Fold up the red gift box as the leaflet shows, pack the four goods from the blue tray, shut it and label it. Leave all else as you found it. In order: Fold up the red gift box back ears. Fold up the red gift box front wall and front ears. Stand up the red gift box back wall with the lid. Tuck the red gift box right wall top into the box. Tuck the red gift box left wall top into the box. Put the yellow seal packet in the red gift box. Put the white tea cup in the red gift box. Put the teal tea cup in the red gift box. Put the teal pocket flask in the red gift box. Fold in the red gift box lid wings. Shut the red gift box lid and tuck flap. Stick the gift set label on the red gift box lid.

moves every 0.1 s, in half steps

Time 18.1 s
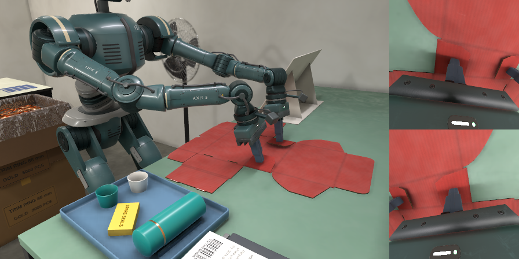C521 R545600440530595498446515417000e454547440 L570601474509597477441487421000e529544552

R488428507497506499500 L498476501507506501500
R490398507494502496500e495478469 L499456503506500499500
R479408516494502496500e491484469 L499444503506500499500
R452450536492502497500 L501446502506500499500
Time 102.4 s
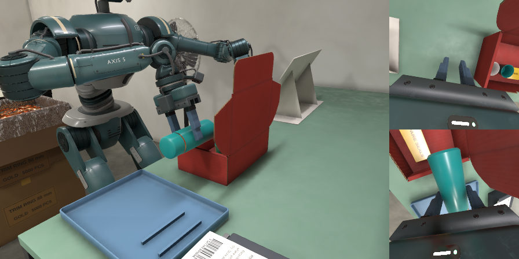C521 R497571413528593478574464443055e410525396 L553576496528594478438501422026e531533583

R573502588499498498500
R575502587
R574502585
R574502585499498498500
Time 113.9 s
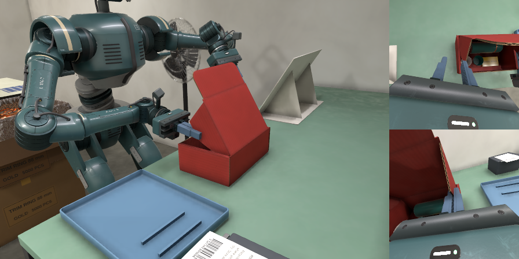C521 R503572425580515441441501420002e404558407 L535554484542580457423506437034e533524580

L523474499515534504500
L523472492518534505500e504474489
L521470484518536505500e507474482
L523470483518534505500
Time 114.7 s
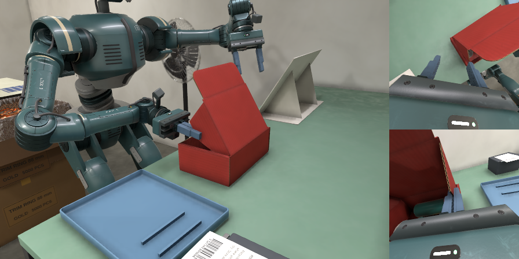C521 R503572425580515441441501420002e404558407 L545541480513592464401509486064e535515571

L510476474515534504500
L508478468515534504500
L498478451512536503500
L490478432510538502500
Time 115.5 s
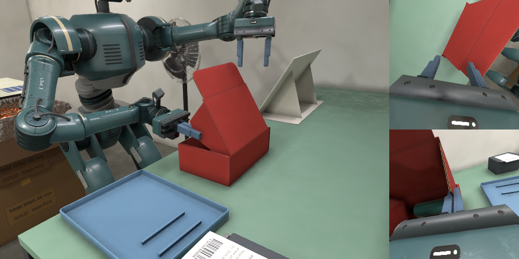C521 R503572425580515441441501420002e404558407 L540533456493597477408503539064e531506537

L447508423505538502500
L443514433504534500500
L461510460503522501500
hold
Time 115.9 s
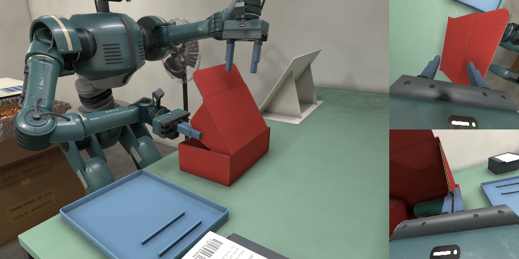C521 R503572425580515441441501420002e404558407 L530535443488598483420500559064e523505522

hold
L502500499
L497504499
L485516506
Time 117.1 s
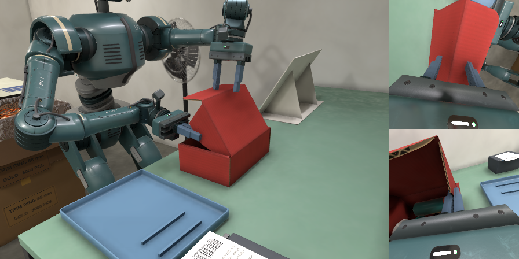C521 R503573425579515441440501420002e403558407 L521549448487598483419499559057e528515530

L510542493499500498494
L512540493
L514534492
L510524493
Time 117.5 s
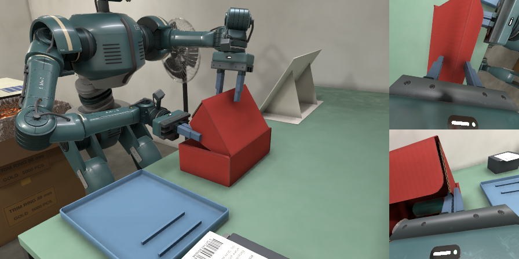C521 R503573425579516441440500420002e404558407 L522556447487598483419499559050e528517530

hold
hold
hold
R498504501503502503518
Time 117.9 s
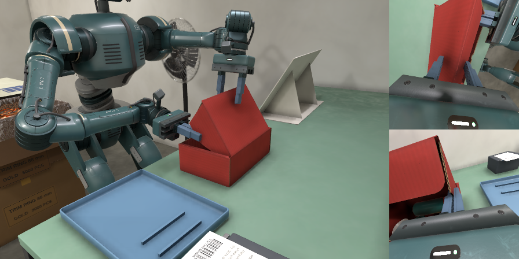C521 R503573425579516441440500420002e404558407 L523557447487598483419500559050e528518530

R492504506
R466496526
R440488537500500500500
R424488507e447488484
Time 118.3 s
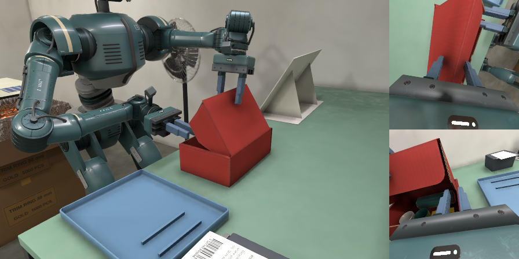C521 R494572430579517441440501420020e401559407 L523557447487598483419500559050e528518530

R428492464501500502500e423464468 L502506499498500496500
R448494446503496507500e423446464 L495516504493498488500
R473494453508490514500 L487528510486498478500
R486492463510486518500 L482536514482500473500
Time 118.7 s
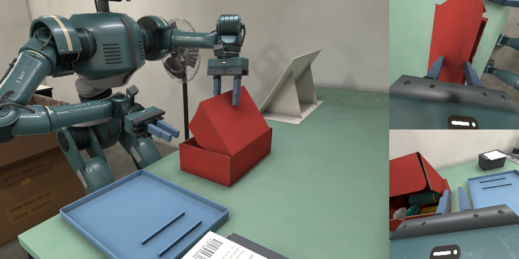C521 R485571420580525445444499417020e386550401 L521560448497597476420512558050e530519534

R487492464511486519500 L483538516481500471500
R487492464511486519500 L485540515480500474500
R487492464510488518500 L486540513482500473500
R487494464510488518500 L490542511482500473500
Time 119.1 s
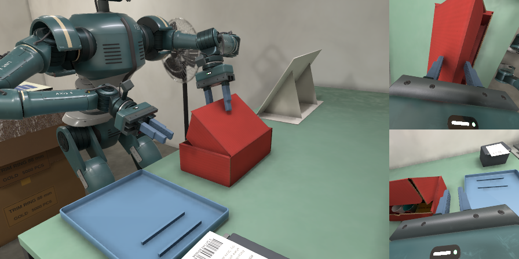C521 R482569413580539455452498412020e376538397 L517566451516591462425536555050e532523542

R487494464512486519500 L491542510482500473500
R486492463512486519500 L493544510482500473500
R486492467510488518500 L492542508482500475500
R491496480507492510500 L495528504489500485500
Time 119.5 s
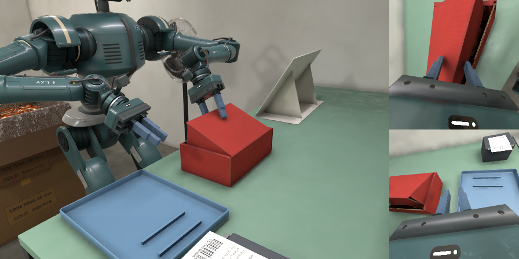C521 R479567406578552466460499408020e367528397 L515574453532581450433556549051e533529546

hold
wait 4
R500502500
hold
hold
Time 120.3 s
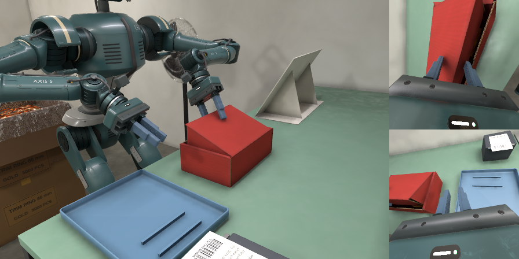C521 R479568405578553467461500408020e366527397 L514574453533580450434557548050e532530547

hold
R500502480485496506510 L499502503508500509514
R502504460473492512500 L493504505516500521528
R504506448466490513500 L487510510522500530500
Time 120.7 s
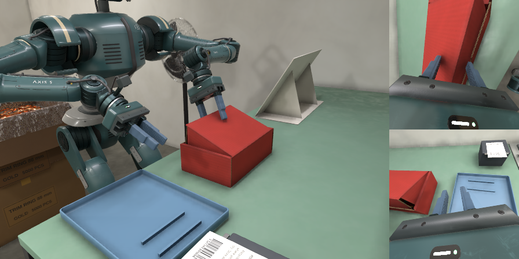C521 R479568401577553464463490408030e366527397 L514574453527585454430550551061e532529546

R504506450466490513500 L481516512523500532522e499490487
R504506450466490513500 L480520513524500531500e498494486
R504506450467490514500 L483522512524500531500
R504506448467490514500 L488526507522500530500
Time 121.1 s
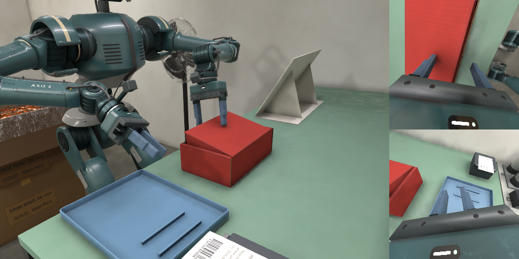C521 R480570390575550456474462411030e367527397 L510578456505596471421522558083e532528544

R503506451466490513500 L492526506518500525500
R503506451466490513500 L495526502514500518500
R503508453466488513500e505494498 L496524502509500511500
R504508450466490513500 L498518501
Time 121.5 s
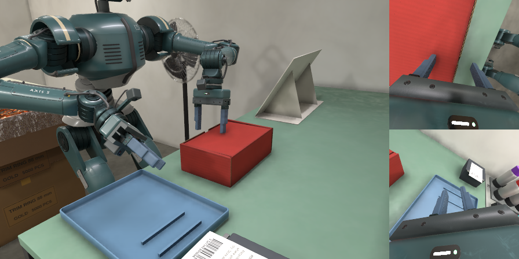C521 R481571380574545451486439422030e367526397 L509582456494598479419508559083e531531541

R504508450466490513500 L498504501502500504500
R505510452467490514500 L498482501503502503500
R503510453467490514500 L501456502503502503500
R503508453466490513500 L513440499502502504500
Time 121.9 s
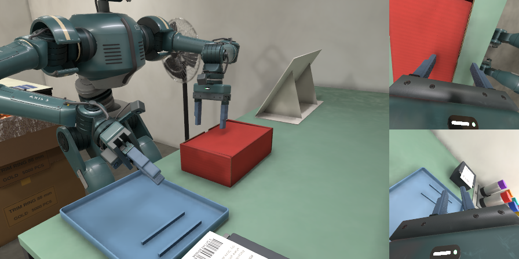C521 R482573371574541446496423436030e369527396 L509579457493598480420506559083e531529541

R503512453466490513500 L527448497502500504460
R503514453466490513500 L545466493502500504460
R503514453466490513500 L558480492501502502460
R504512455466490513500 L565488493501502502460
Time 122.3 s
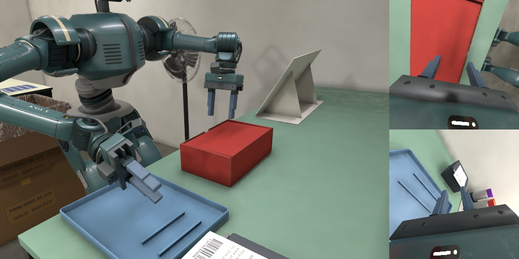C521 R482576360575533443509409460030e371528396 L519570456490598482420504560059e532525541

R507510456466490513500 L566490491501500502460
R509512455466490513500 L566490491502500504465
R515514454470490511500 L564488492
R536520447482494508500 L565488493501500502500
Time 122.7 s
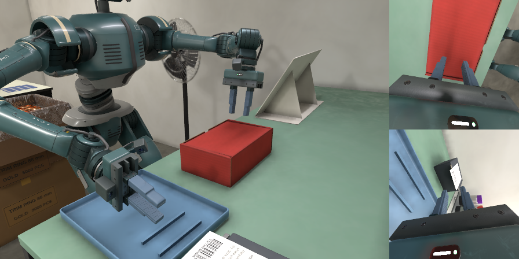C521 R485579350577526442520404483030e375531396 L533568454488598483420501560034e531524538

R554524444493498503500e568522496 L560490491501500502500e497484479
R542516462 L539494494e496486486
R515506485 L514498498
hold
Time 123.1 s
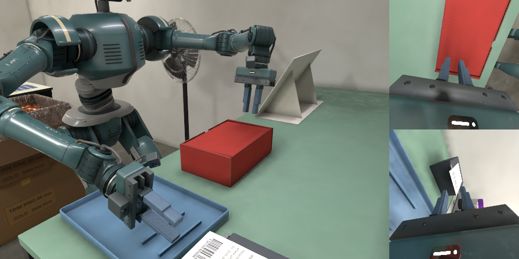C521 R492582344577526442521403484030e384535395 L540567453487598483420500561020e531521536

hold
R532506484
R560510467
R563508464
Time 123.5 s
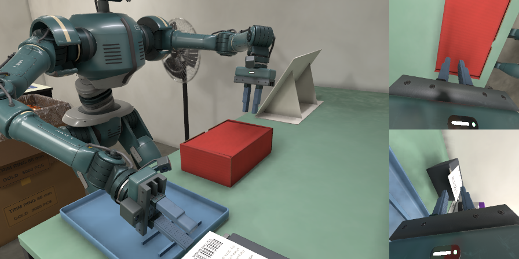C521 R500583340577526442521403484030e391537396 L540567453487598483420500560020e531521536

R542504471500500500500
R521500484
R507500495
hold
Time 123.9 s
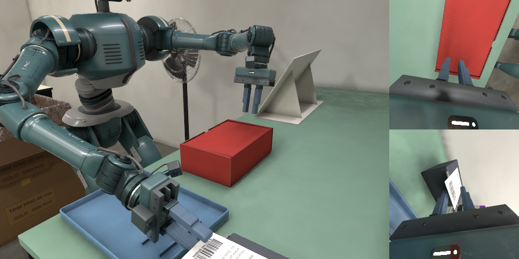C521 R504583337577526442521403484030e398539397 L539567453487598483420500560020e531521536

R500500500500500500470
R500500500
hold
hold
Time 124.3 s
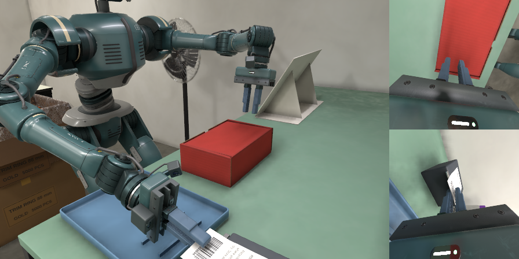C521 R503583337577526442521403484003e398539397 L539567453487598483420500560020e531521536

hold
hold
R498498501
R490484507
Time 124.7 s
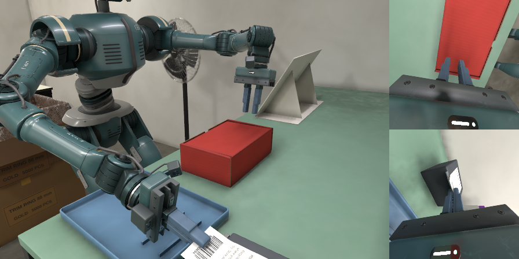C521 R504583337577526442521403485000e398539397 L540567453487598483420500560020e531521536

R480462515
R467432525
R462412534
R469418555e443436490
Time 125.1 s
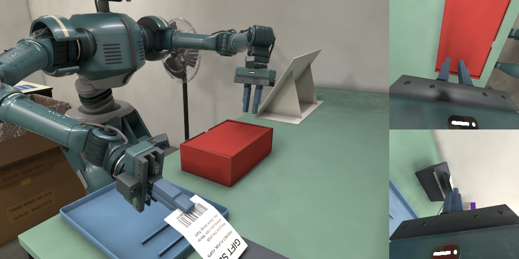C521 R497568342577526441520403484000e388529394 L539567453487598483420500560020e531521536

R481436576e456450495
R500464596
R516490607
R523504612
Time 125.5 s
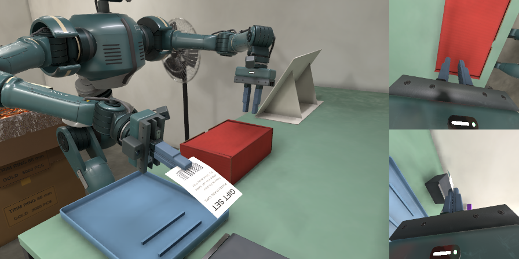C521 R497562362577526441520403484000e383523393 L539567453487598483420500560020e531521536

R524504614
R524502614e541506499
R525504611501500502500
R524504610
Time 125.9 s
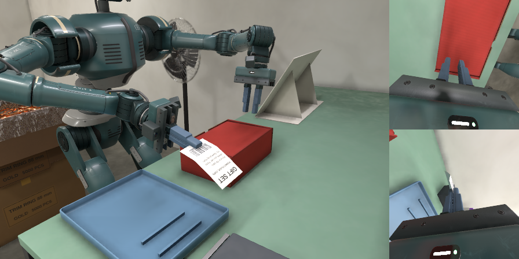C521 R502562386577526441520403484000e391525393 L539567453487598483420500560020e531521536

R523506612
R523504612
R523504612498500501500e579520516
R522504610
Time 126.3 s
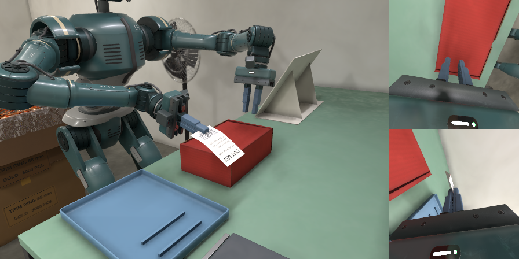C521 R506563410577526441520403484000e405529395 L539567453487598483420500560020e531521536

R525502611
R523504612
R523504612e590528546
R523504612e591524554
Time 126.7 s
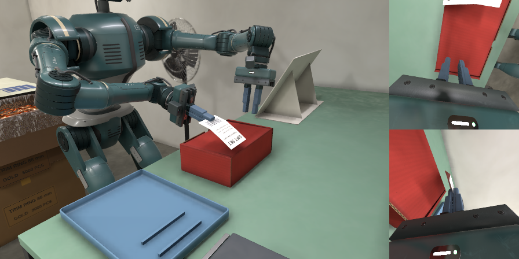C521 R510564430577526441520403484000e423536403 L539567453487598483420500560020e531521536

R522504604
R514502566
R506500524
hold
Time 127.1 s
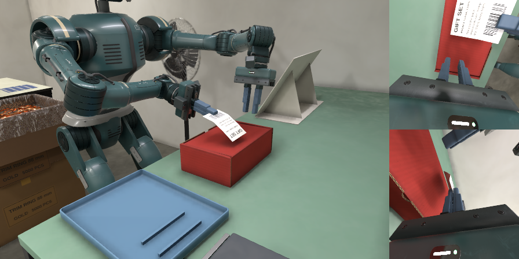C521 R513564444577525441520403484000e435539412 L539567453487598483420500560020e531521536

hold
hold
hold
hold
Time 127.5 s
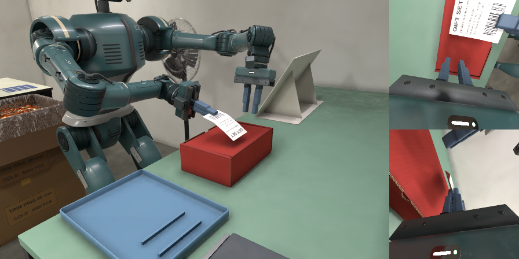C521 R513564444577525441520403484000e434539411 L539567453487598483420500560020e531521536

R499498498
hold
hold
hold
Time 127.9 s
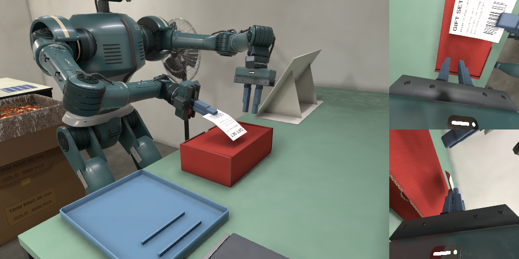C521 R513564444577525441520403484000e434539411 L539567453487598483420500560020e531521536

R509522505501498502500
R515544509 L496502495
R508556509500498500500 L481508471
R499554507 L462516447
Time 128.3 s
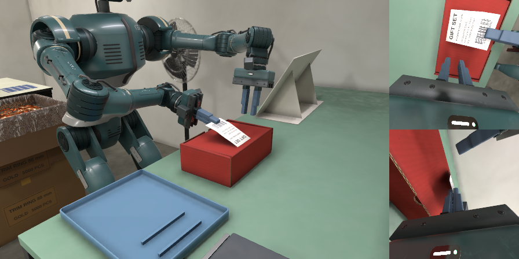C521 R515572446577526442521403485000e435543413 L537568450487598483420500560020e530522534

R493546505e499518507 L451522432
R493538503 L451528434
R496522502 L460544443
L470556456
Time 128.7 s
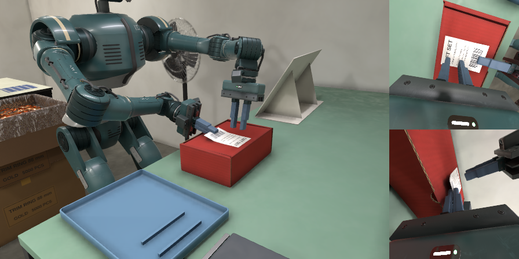C521 R514579446578526442520403485000e434546414 L528576437487598484420500560020e523524522

L482552475
R500498500500500500513 L493536490
R500494500 L500520500
R495490502501500502500
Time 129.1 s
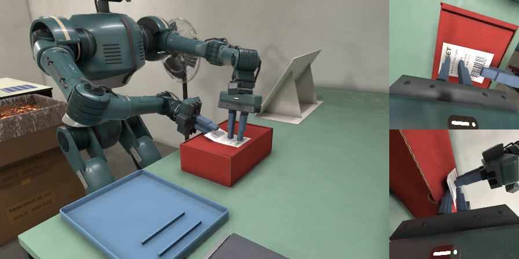C521 R514578446578525442520403485011e434546414 L526581435488598483420500561020e521528518

R469490514502500505500
R444484518506500508500 L497506503
R439478496514498516500 L484486518e517490523
R451478458517500523500 L462466534
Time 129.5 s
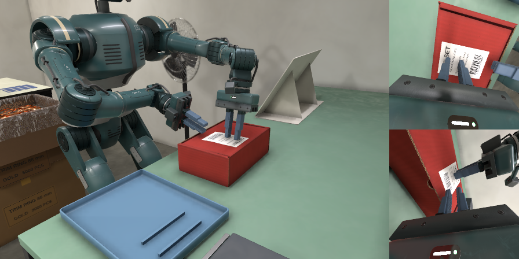C521 R505574446575535444528406479013e431545411 L523580437487598483420500561020e522527520

R458474440520500526500 L450472541
R461476445519500524500e436456449 L450502540
R476484465512500517500e460468469 L467530525
Re486486489 L487536510
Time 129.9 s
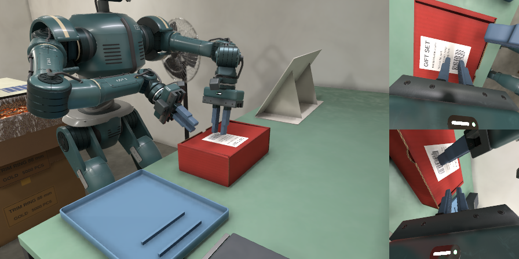C521 R498570436569552449542414469013e419537402 L515580443488598483420501560020e526528528

L497524503
R500502500
L501508502
L501508502503500501500
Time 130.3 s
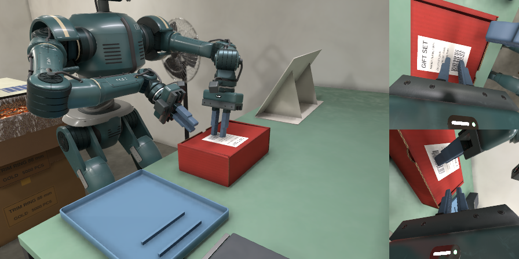C521 R498571436569551449541414470013e419536402 L515581443488598482420501560020e526529528

hold
hold
R489474479508500509540 L502468505502500499540
R475448458518500521540 L506430515
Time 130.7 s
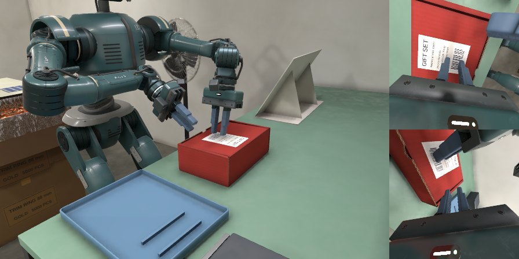C521 R497567433566556450545417466020e417535401 L515577444488598483420501560026e526528528

R467430449520500526540 L514412537500500500500
R469436455519500524535 L524430564
R484460472514500516500 L533442580e530472574
R493486490 L533446581e526474580
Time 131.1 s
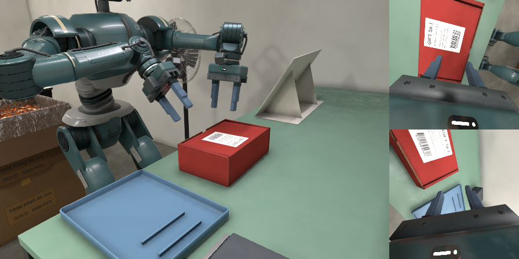C521 R492557425557571458556429457056e408524395 L520563457488598483420501560060e531522539

R497500499 L532450584e521478578
R500500500 L529454577e515482570
Re502494499 L518470551
hold
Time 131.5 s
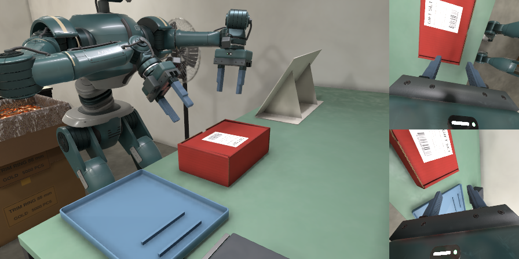C521 R492557425557570457556429457060e408524395 L525555470488598483420500560060e535518553

hold
hold
hold
hold
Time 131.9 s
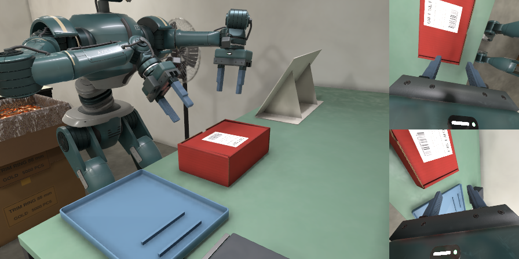C521 R492557425557571457556429457060e408523395 L525555470488598483420500560060e535518553

hold
hold
hold
hold
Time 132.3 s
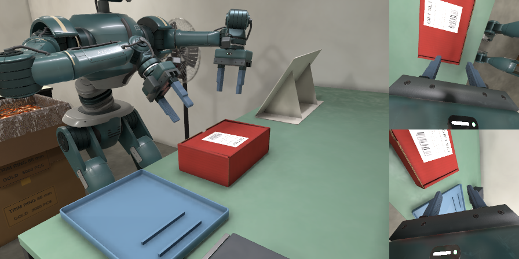C521 R492557425557571457556429457060e408523395 L525555470488598483420500560060e535518553

done
